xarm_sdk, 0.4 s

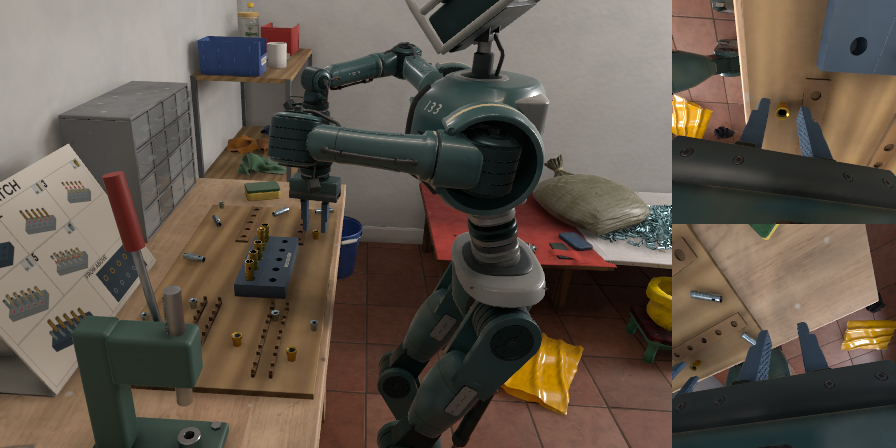R 373 -340 133, 0 0 -100, -26 -97 0, 32. L 350 -89 50, 0 0 -100, 99 -17 0, 33. Base. Camera 252 1066 598, 4 -90 -42, -100 -5 3
right.set_servo_cartesian([373.0, -339.6, 132.6, -179.9, -0.2, -15.1])
right.set_gripper_position(245)
left.set_servo_cartesian([349.5, -88.5, 50.2, -179.8, 0.2, 80.2])
left.set_gripper_position(255)
base.move(0.0, 0.0, 0.0)

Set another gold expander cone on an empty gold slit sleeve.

right.set_servo_cartesian([373.0, -339.6, 132.4, -179.9, -0.2, -15.1])
left.set_servo_cartesian([348.2, -98.3, 33.4, -179.8, 0.1, 79.7])
left.set_gripper_position(0)
